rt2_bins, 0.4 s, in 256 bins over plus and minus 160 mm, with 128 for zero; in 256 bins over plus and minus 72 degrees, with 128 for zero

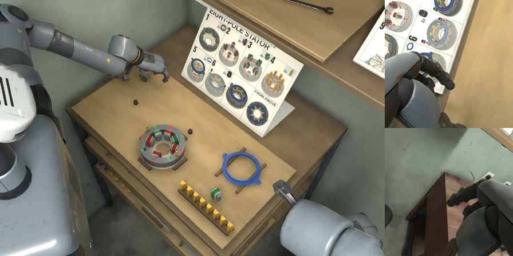R 553 -243 495, 0 0 -100, 100 0 0, 71, tips 17 -13 122, 29 105 124, 6 44 75, -13 40 67. L 414 597 99, 0 25 -97, -99 15 4, 35, tips 17 -11 124, 27 -81 125, 6 -44 75, -13 -40 66. Base. Camera 240 -393 1200, 17 55 -82, 95 -31 -1

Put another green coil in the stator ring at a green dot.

0 128 128 128 128 128 128 67 128 128 128 128 128 128 128 128 128 128 128 128 178 61 136 123 132 108 160 128 128 128 128 128 128 128 128 128 128 128 128 128 128 128
